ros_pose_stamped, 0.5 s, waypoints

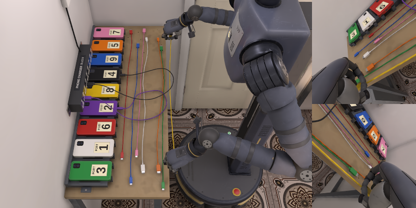R 327 -385 47, 2 -25 -97, 100 5 1, 0, tips 18 41 107, 19 53 108, 7 45 63, -10 43 56, -22 42 50. L 308 322 46, 0 10 -99, -99 -13 -1, 0, tips 18 -41 107, 19 -52 108, 6 -45 63, -10 -43 56, -22 -42 51. Base. Camera 368 805 1144, 2 -58 -82, -100 -3 0
right_pose: {position: {x: 0.3274, y: -0.3853, z: 0.0467}, orientation: {x: 0.685, y: 0.717, z: -0.086, w: 0.094}}
right_gripper: {position: 0.0000}
right_thumb: {thumb_x: 0.0176, thumb_y: 0.0408, thumb_z: 0.1065}
right_index: {index_x: 0.0189, index_y: 0.0532, index_z: 0.1080}
right_middle: {middle_x: 0.0065, middle_y: 0.0448, middle_z: 0.0629}
right_ring: {ring_x: -0.0102, ring_y: 0.0433, ring_z: 0.0557}
right_little: {little_x: -0.0220, little_y: 0.0420, little_z: 0.0504}
left_pose: {position: {x: 0.3078, y: 0.3219, z: 0.0464}, orientation: {x: -0.751, y: 0.658, z: 0.034, w: 0.039}}
left_gripper: {position: 0.0000}
left_thumb: {thumb_x: 0.0178, thumb_y: -0.0407, thumb_z: 0.1067}
left_index: {index_x: 0.0190, index_y: -0.0525, index_z: 0.1079}
left_middle: {middle_x: 0.0064, middle_y: -0.0453, middle_z: 0.0626}
left_ring: {ring_x: -0.0104, ring_y: -0.0428, ring_z: 0.0557}
left_little: {little_x: -0.0218, little_y: -0.0415, little_z: 0.0507}
base: {forward: 0.0000, left: 0.0000, turn_left: 0.000}

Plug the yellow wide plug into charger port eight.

right_pose: {position: {x: 0.2349, y: -0.3735, z: 0.0520}, orientation: {x: 0.678, y: 0.724, z: -0.086, w: 0.095}}
right_thumb: {thumb_x: 0.0187, thumb_y: 0.0515, thumb_z: 0.1005}
right_index: {index_x: 0.0210, index_y: 0.0428, index_z: 0.1020}
right_middle: {middle_x: 0.0065, middle_y: 0.0458, middle_z: 0.0614}
right_ring: {ring_x: -0.0106, ring_y: 0.0430, ring_z: 0.0555}
right_little: {little_x: -0.0213, little_y: 0.0411, little_z: 0.0510}
left_pose: {position: {x: 0.2148, y: 0.3338, z: 0.0515}, orientation: {x: -0.747, y: 0.663, z: 0.034, w: 0.038}}
left_thumb: {thumb_x: 0.0188, thumb_y: -0.0517, thumb_z: 0.0997}
left_index: {index_x: 0.0210, index_y: -0.0425, index_z: 0.1019}
left_middle: {middle_x: 0.0064, middle_y: -0.0453, middle_z: 0.0616}
left_ring: {ring_x: -0.0105, ring_y: -0.0435, ring_z: 0.0551}
left_little: {little_x: -0.0218, little_y: -0.0425, little_z: 0.0497}
base: {forward: 0.0001, left: 0.0000, turn_left: 0.000}
